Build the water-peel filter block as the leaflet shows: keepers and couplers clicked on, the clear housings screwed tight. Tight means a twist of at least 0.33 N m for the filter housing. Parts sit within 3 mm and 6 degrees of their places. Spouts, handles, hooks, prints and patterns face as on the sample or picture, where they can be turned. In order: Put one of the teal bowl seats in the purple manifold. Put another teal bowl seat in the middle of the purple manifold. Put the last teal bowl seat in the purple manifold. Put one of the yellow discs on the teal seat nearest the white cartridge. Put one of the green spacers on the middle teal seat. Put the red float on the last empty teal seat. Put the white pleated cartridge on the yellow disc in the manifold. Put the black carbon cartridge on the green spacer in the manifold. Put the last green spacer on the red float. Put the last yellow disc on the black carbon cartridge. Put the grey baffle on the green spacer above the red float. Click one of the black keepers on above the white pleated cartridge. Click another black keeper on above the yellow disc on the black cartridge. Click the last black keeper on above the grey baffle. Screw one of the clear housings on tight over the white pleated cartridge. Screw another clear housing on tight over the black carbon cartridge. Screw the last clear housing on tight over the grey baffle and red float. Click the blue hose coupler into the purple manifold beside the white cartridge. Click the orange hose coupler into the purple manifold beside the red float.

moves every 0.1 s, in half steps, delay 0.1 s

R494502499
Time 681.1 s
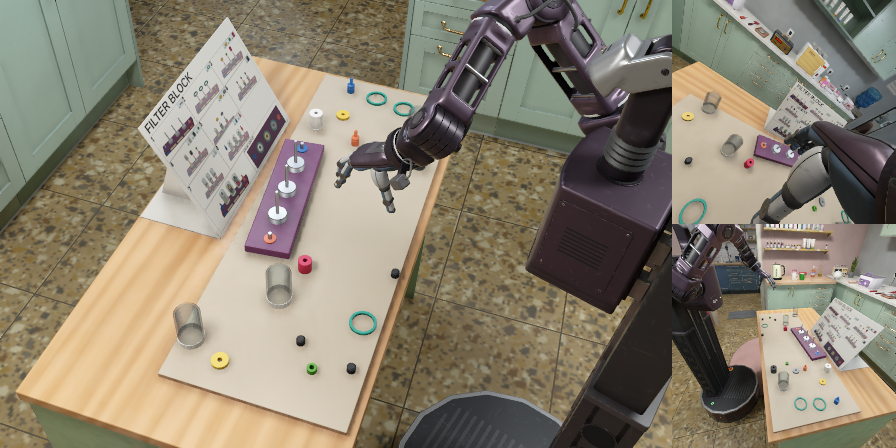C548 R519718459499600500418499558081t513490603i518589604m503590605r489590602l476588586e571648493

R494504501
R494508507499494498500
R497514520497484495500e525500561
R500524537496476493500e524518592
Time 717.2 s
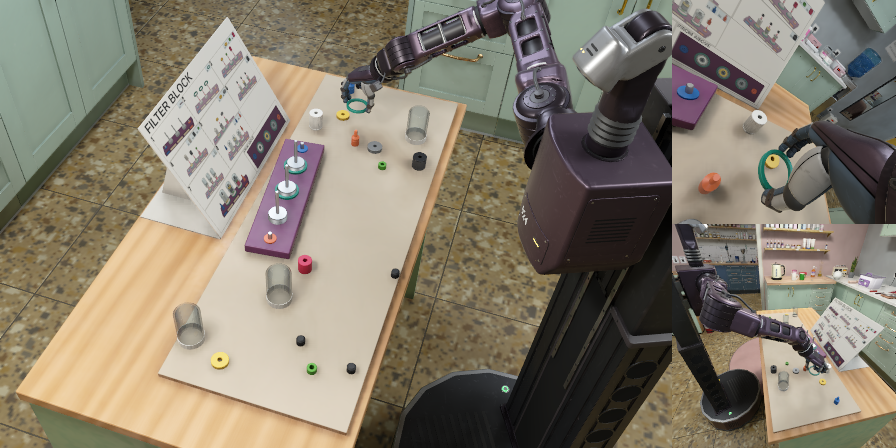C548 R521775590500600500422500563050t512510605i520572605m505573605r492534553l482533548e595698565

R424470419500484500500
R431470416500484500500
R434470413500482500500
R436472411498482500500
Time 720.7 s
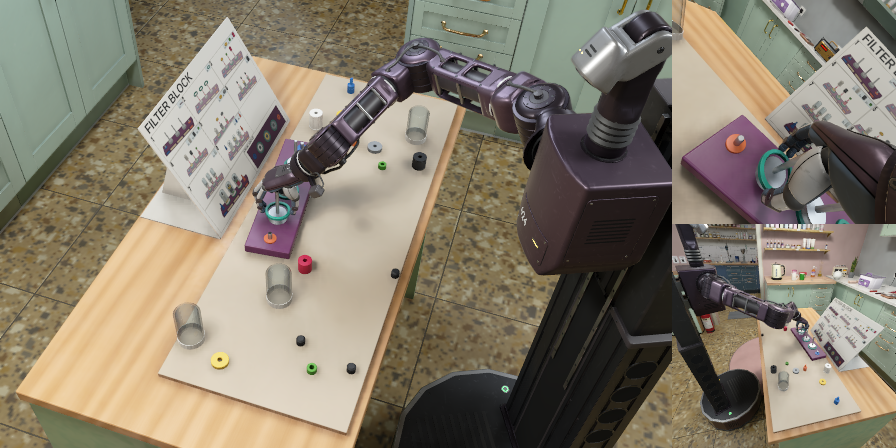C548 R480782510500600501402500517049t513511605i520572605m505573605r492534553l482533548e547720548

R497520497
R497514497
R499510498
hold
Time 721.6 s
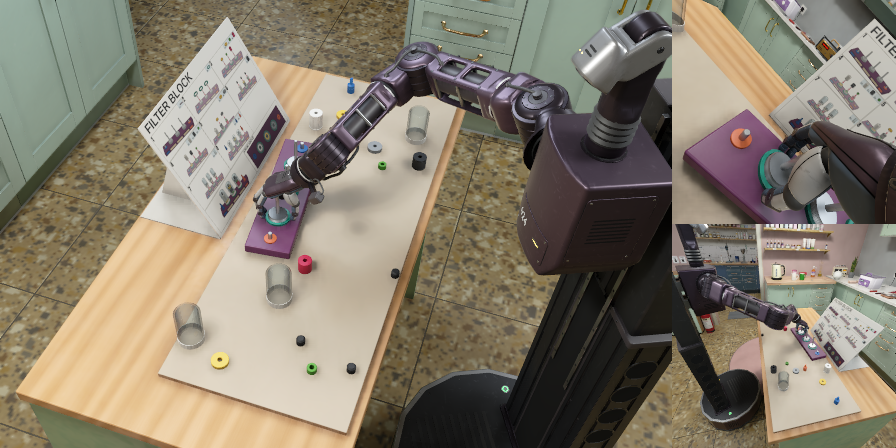C548 R480785510500600501402500517049t513510605i520572605m505573605r492534553l482533548e547722548

R496470499t500495500i500504500m500505500
R498452501t500494500i500503499m500502500r500500501l500500501
R501442504500502500500t500495500m500501500
R506442520500504500500t500496500r500500502
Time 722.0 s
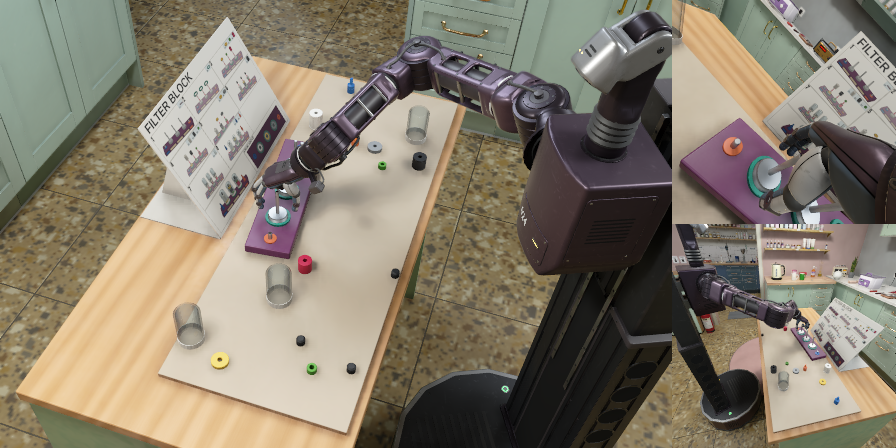C548 R480777511500600501402500518057t513506605i520575605m505576605r492534554l482533548e547719549

R512448538500506500500l500500501
R519456558500510500500l500500501
R526462574500514498500
R531474587500514498500
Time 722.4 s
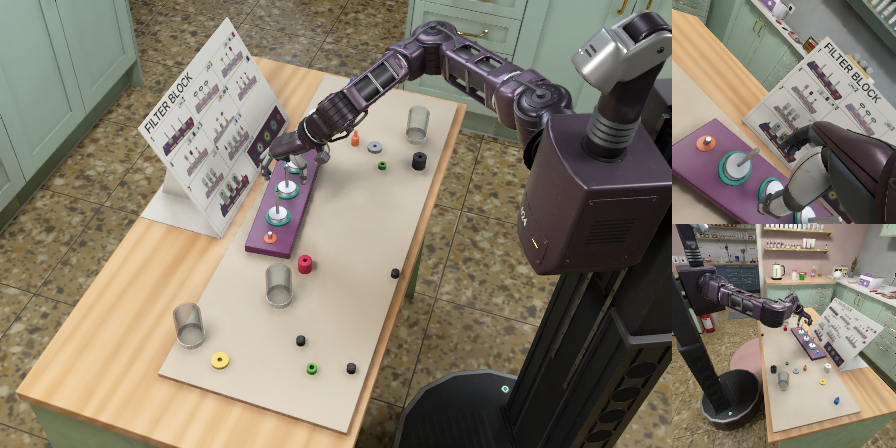C548 R484765521500600500403500524060t513503605i520575605m505576605r492534555l482533550e554714554

R534488592500516500500
R535498596500516500500
R535502596500516498500
R533508596500516498500
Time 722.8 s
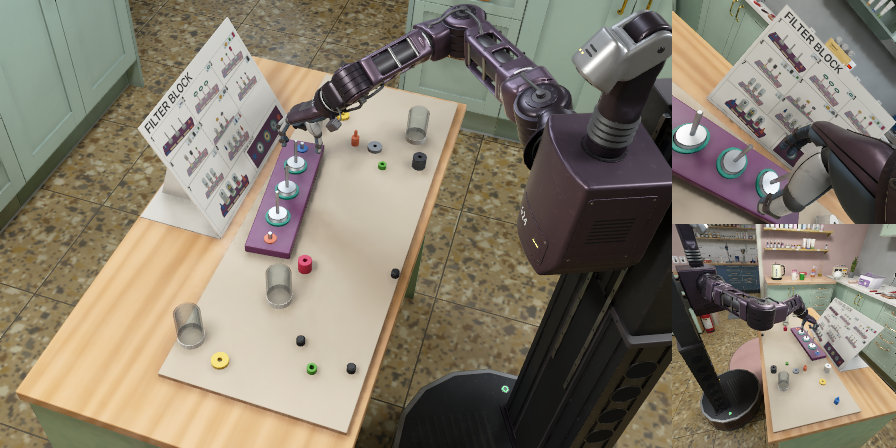C548 R492762542500600500406500535060t513503605i520575605m505576605r492534555l482533550e568708561

R534514594500516500500
R536522594500516500500
R534530592500516498500
R534536592500516498500
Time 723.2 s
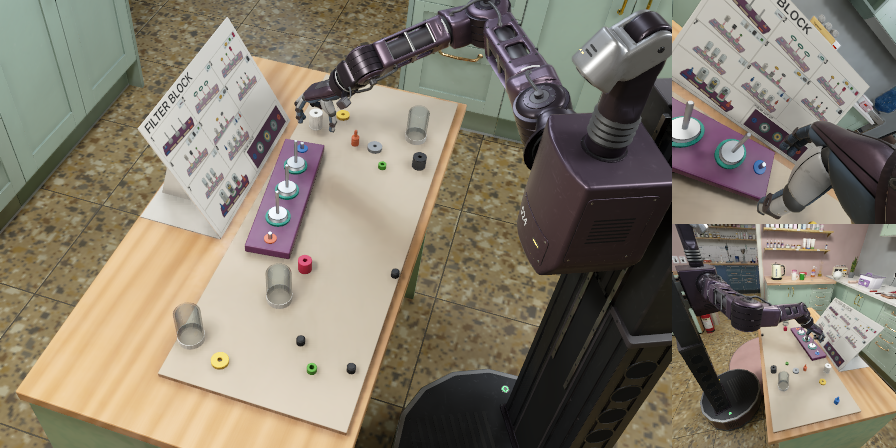C548 R500765563500600500411500546060t513503605i520575605m505576605r492534555l482533550e580704564

R533536590500516500500
R533536588500516500500e536492504
R534538586502516500500
R533542579500514498500
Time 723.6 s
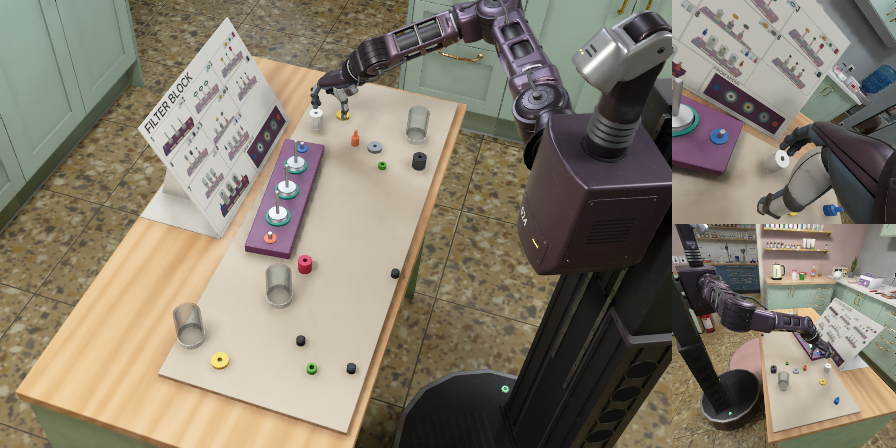C548 R507773583500600499417500556060t513503605i520575605m505576605r492534555l482533550e586702565

R531546571500512498500
R523546552500510500500
R517544533500508500500
R510534517
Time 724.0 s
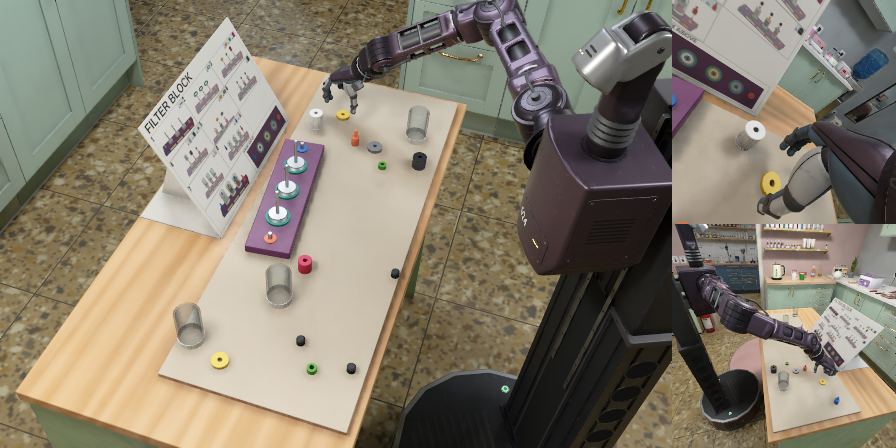C548 R513782599500600499422501563060t513503605i520575605m505576605r492534555l482533550e585703565

R507522506500502498500
R503512497
hold
hold
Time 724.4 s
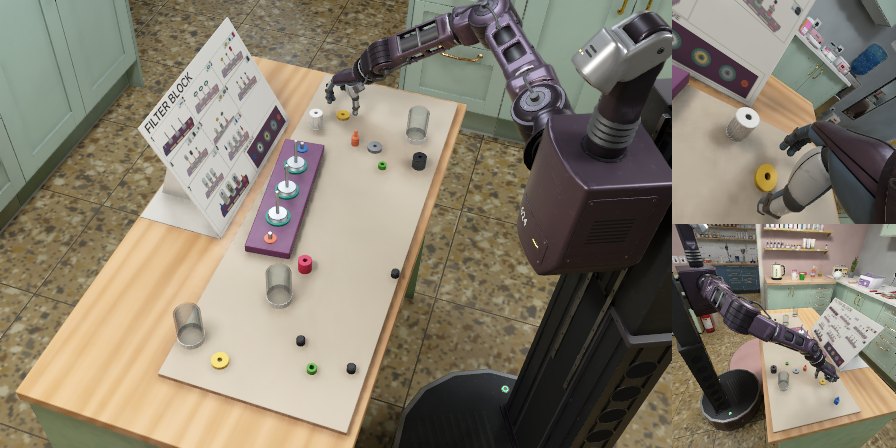C548 R514785602500600500423501564060t513503605i520575605m505576605r492534555l482533550e583704565

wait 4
R501504486
hold
hold
hold
R501514486t500508499i500494500m500495500
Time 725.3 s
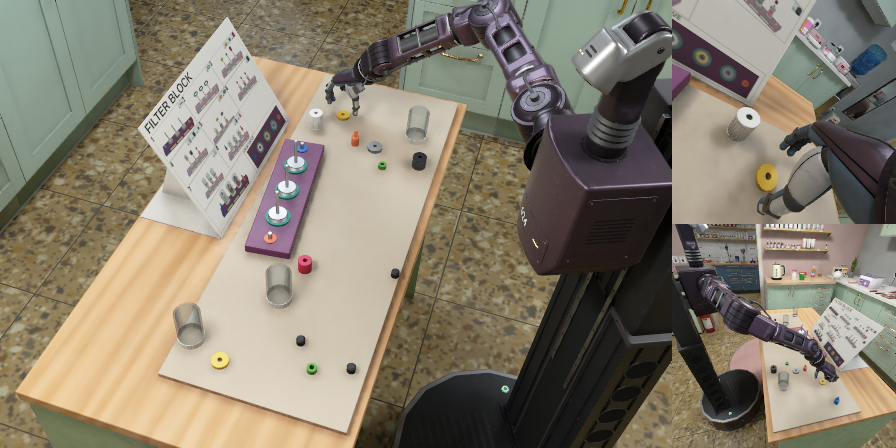C548 R515785602500600500423501564060t513503605i520575605m505576605r492534555l482533550e583704565

R501524486
R501528486t500503499i500494500m500495500
R501526488t500503500i500497500m500495500
R503522488t500504500i499497500m500498500
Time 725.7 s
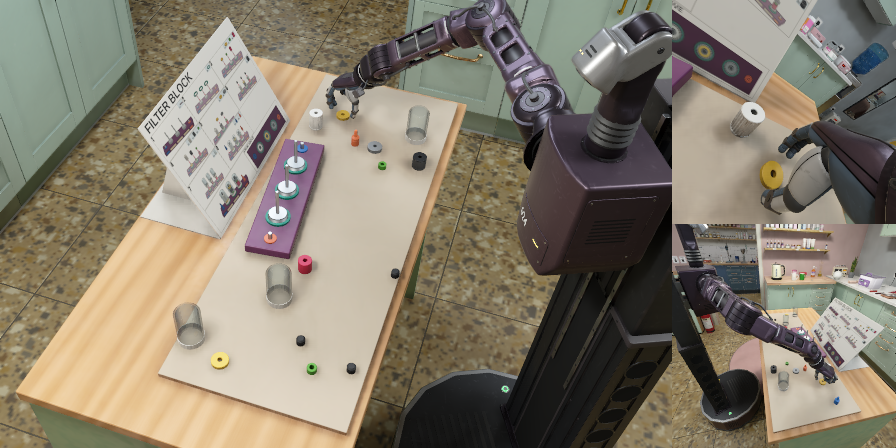C548 R515789601501600500423501564048t513510604i520570605m505571605r492534555l482533550e582705565

R503516488t500502500i500499500m500497500
R501510486t500505500i500497500m500498500
Rt500499500i500500501m500499500
Ri500501500
